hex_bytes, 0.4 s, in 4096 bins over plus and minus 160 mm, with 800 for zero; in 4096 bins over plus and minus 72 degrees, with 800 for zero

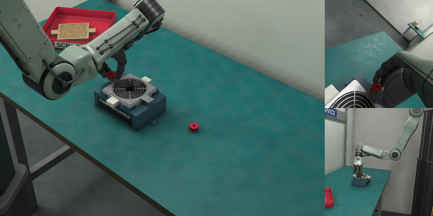R -147 892 1264, 1 100 0, -88 1 48, 20, tips 19 36 149, 31 76 150, 8 76 150, -13 48 80. Base. Camera 992, 1 63 78, 100 -1 0

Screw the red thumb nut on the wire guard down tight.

80880B8017F8804BF3F8A81F8C87B27F77937DB7F67967D58008017C1800800800
